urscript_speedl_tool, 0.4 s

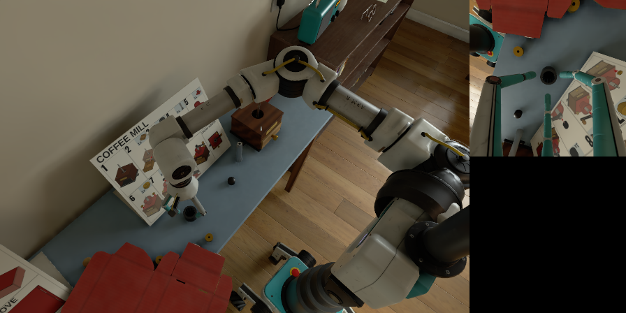R -120 848 331, 0 100 0, -76 0 65, 58, tips 0 -36 200, 31 18 200, -31 18 200. Base. Camera 919, 2 85 53, 100 -3 0

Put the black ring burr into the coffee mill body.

speedl(in_tool([0.002, 0.001, 0.022, 0.00, 0.00, 0.00]), a=5)
rq_move(169)
set_thumb([0.000, 0.000, 0.000])
set_index([0.000, 0.000, 0.000])
set_middle([0.000, 0.000, 0.000])
set_base([0.000, 0.000, 0.000])
